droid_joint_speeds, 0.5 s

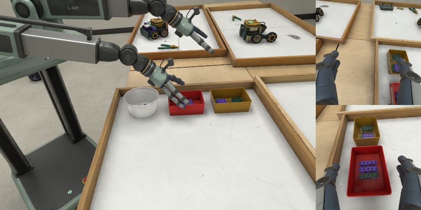R joints -48 77 206 -6 -29 98, 589 408 75, 54 52 -67, 69 -72 0, 126, tips 0 -75 145, 12 74 147, -12 74 146. L joints 38 87 58 -11 -38 105, 550 603 197, 51 56 -65, 74 -67 0, 126, tips 0 75 145, 12 -74 146, -12 -74 147. Torso joints 602. Camera 1048 -123 524, -61 54 -58, 70 71 -8

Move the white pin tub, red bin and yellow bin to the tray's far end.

[0.22, 0.16, -0.063, 0.32, -0.15, -0.42, 0.00, 0.000, 0.000, 0.000, 0.000, 0.000, 0.000, 0.000, 0.000, 0.000, 0.00, 0.00, 0.000, 0.00, 0.00, 0.00, 0.00, 0.000, 0.000, 0.000, 0.000, 0.000, 0.000, 0.000, 0.000, 0.000, 0.000]
